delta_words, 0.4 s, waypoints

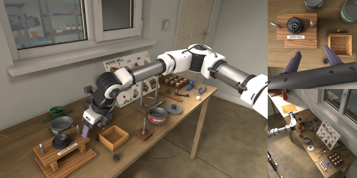R -147 433 520, -34 92 19, 50 1 86, 68. Base. Camera 590, 1 45 90, 100 -2 0

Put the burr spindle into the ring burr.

R right 143 down 1 away 47 tipaway 2 cw 6 tipleft 3 B500500500
